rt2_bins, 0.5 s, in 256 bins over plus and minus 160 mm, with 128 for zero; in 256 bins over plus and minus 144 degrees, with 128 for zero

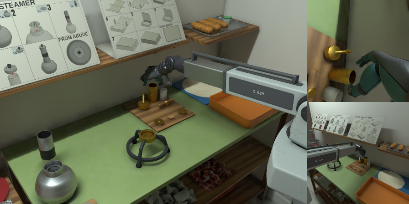R 848 -202 935, 27 -51 -82, 87 49 -2, 66, tips 15 7 122, 24 88 123, 6 88 123, -9 31 79, -18 32 70. Base. Camera 21 998 1709, 48 -71 -52, -82 -58 3

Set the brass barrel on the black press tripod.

0 136 114 103 128 128 128 75 128 128 128 128 128 128 128 128 128 128 128 128 128 128 128 128 128 128
